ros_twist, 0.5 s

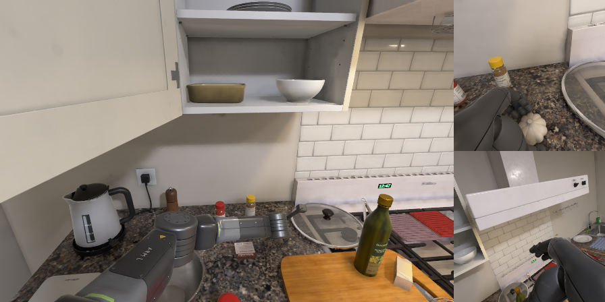R 428 -206 696, 32 78 -54, 94 -20 26, 96, tips 15 -12 123, 21 106 124, 4 106 125, -13 107 122, -28 104 102. L 696 322 35, 44 -18 -88, -50 -86 -8, 59, tips 15 -9 125, 21 -82 125, 4 -84 125, -12 -85 122, -27 -79 110. Head 40 20. Camera 65 59 612, 72 60 -34, 64 -77 0

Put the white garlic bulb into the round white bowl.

right_twist: {linear: {x: 0.000, y: -0.001, z: 0.000}, angular: {x: 0.00, y: 0.00, z: 0.00}}
right_gripper: {position: 0.096}
right_thumb: {thumb_x: 0.000, thumb_y: 0.000, thumb_z: 0.000}
right_index: {index_x: 0.000, index_y: 0.000, index_z: 0.000}
right_middle: {middle_x: 0.000, middle_y: 0.000, middle_z: 0.000}
right_ring: {ring_x: 0.000, ring_y: 0.000, ring_z: 0.000}
right_little: {little_x: 0.000, little_y: 0.000, little_z: 0.000}
left_twist: {linear: {x: 0.001, y: 0.000, z: -0.021}, angular: {x: 0.00, y: 0.00, z: 0.00}}
left_gripper: {position: 0.034}
left_thumb: {thumb_x: 0.001, thumb_y: -0.019, thumb_z: -0.003}
left_index: {index_x: -0.001, index_y: 0.013, index_z: -0.001}
left_middle: {middle_x: 0.000, middle_y: 0.009, middle_z: -0.001}
left_ring: {ring_x: 0.000, ring_y: 0.016, ring_z: 0.000}
left_little: {little_x: -0.001, little_y: 0.010, little_z: 0.000}
head: {pan: 0.00, tilt: 0.00}
